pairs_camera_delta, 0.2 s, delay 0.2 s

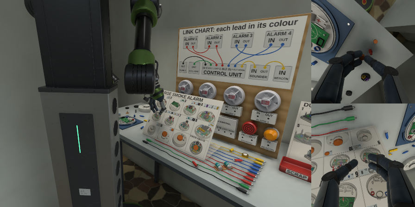R 13 44 986, 6 83 56, -69 -37 62, 23, tips 0 -21 145, 12 20 146, -12 20 146. L -373 39 1293, 1 96 28, -98 -4 20, 3, tips 0 11 146, 12 -10 147, -12 -9 147. Base. Camera 474, 1 -96 -27

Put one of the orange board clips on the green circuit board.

R: position x=+0 y=+0 z=+0 grip=+1 thumb thumb_x=+0 thumb_y=+0 thumb_z=+1 index index_x=+0 index_y=+0 index_z=+0 middle middle_x=+0 middle_y=+0 middle_z=+0 | L: position x=+97 y=+25 z=-50 rotation rx=-0.3 ry=+28.5 rz=+6.9 grip=-3 thumb thumb_x=+0 thumb_y=-2 thumb_z=-1 index index_x=+0 index_y=+2 index_z=-1 middle middle_x=+0 middle_y=+2 middle_z=-1 | base forward=+0 left=+0 turn_left=+0.0
